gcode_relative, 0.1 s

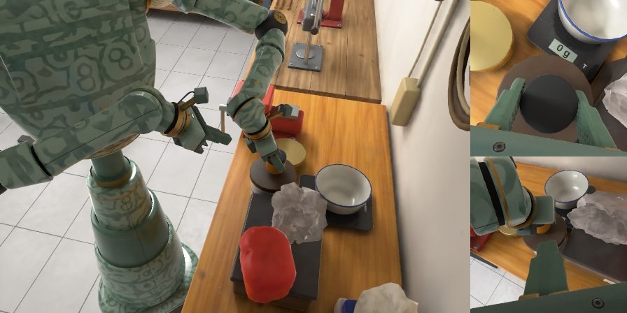R 361 217 319, 13 77 -62, 99 -16 1, 0. L 359 384 158, 18 42 -89, 93 -37 1, 53. Camera 881 -85 878, -59 37 -72, 53 85 1

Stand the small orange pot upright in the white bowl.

T2 G91 G1 X8.6 Y13.8 Z4.6 A0.0 B0.0 C-3.1 S48.3
